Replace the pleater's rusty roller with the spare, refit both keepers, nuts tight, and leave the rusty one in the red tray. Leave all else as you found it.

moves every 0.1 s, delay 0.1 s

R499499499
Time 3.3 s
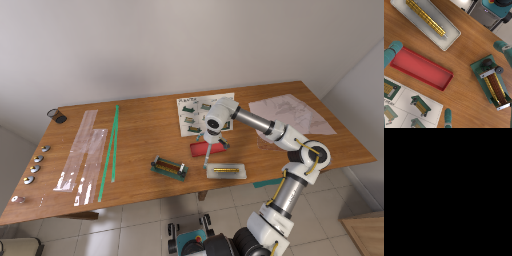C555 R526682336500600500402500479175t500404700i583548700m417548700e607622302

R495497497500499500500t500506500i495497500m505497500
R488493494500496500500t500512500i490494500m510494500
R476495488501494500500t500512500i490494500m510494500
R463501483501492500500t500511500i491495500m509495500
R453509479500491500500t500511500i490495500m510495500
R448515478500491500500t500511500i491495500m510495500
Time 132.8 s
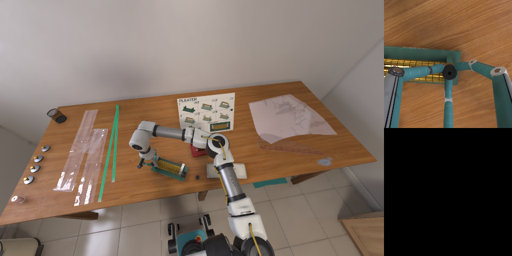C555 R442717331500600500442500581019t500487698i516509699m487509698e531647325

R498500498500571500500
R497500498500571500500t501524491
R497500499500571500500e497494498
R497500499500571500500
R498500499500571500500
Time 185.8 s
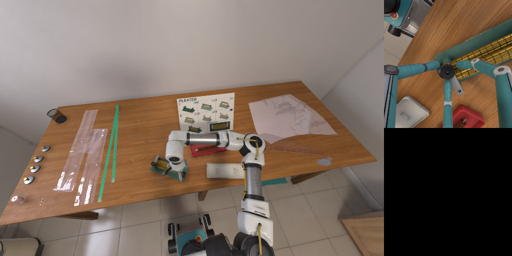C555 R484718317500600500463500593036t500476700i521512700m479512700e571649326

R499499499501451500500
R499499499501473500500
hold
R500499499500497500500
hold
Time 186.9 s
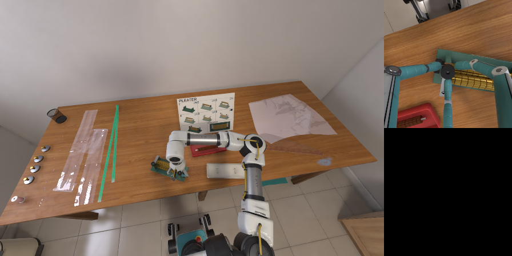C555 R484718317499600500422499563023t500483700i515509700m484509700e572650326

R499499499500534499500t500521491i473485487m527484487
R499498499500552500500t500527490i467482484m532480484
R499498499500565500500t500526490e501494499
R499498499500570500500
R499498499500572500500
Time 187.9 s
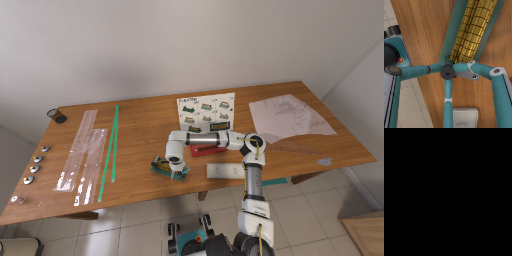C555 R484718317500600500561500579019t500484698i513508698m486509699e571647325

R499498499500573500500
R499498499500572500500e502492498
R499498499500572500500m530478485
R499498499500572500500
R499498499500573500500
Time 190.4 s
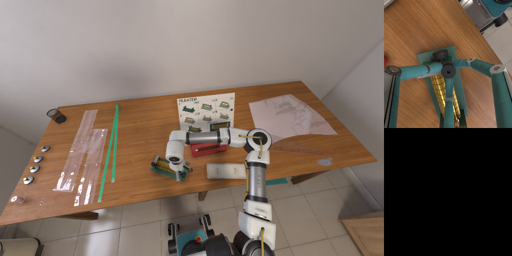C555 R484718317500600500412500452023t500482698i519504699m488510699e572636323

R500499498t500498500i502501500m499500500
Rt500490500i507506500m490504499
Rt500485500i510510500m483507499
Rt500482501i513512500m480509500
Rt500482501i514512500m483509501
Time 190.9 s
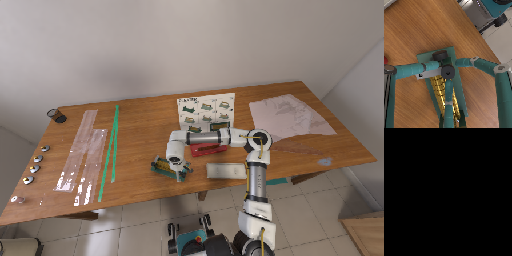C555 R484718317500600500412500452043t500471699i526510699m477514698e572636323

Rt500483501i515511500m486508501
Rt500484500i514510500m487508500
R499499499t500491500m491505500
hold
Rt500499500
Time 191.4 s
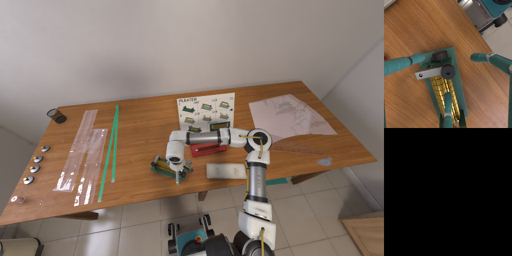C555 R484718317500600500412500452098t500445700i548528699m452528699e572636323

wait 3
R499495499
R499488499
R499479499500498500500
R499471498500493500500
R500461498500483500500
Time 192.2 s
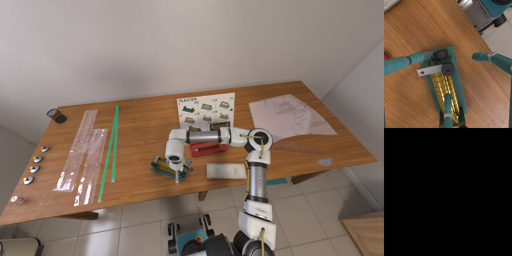C555 R484714317499600500413499451098t500444700i548528699m452528699e572634323

R500450499500470500500
R499443499500457500500
R499443499500446500500e501484495
R499451499500441500500
R499462499500442499500
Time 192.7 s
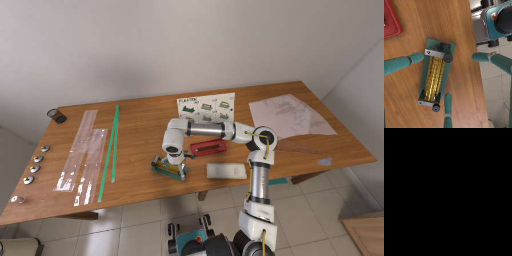C555 R484693317499600499449499414098t500444700i548528699m452528699e573628321

R499476498501453499500
R499487499500471500500
R499494498500487500500
hold
hold
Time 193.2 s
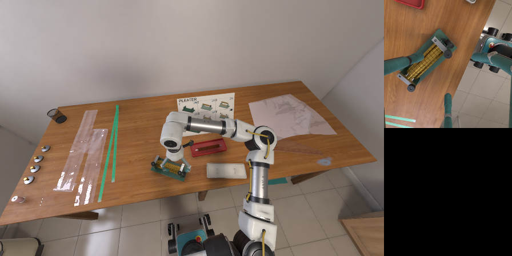C555 R484686317499600499497499400098t500444700i548528699m452528699e571627321

hold
hold
hold
hold
hold
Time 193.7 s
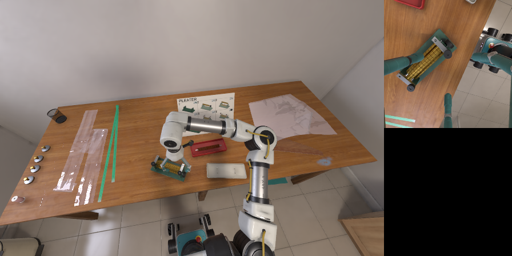C555 R484686317500600499497499400098t500444700i548528699m452528699e571627321

hold
hold
hold
hold
hold
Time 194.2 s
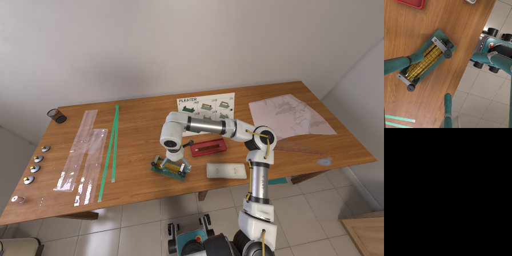C555 R484686317500600499497499400098t500444700i548528699m452528699e571627321

done
